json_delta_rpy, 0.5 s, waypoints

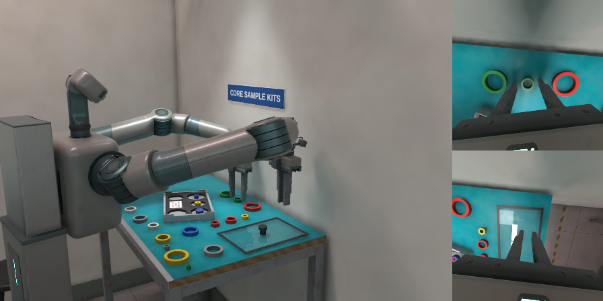R 601 -389 129, 0 0 -100, -26 -96 0, 22. L 716 -34 27, 0 0 -100, 2 -100 0, 59. Camera -435 -1243 612, 65 73 -22, 74 -67 -1

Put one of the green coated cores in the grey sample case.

{"right": {"position": {"x": -0.2, "y": 0.0, "z": -0.1}}, "left": {"position": {"x": -0.1, "y": -0.1, "z": -7.1}, "rotation": {"roll": -0.1, "pitch": 0.0, "yaw": 0.0}, "grip": 0.20}}
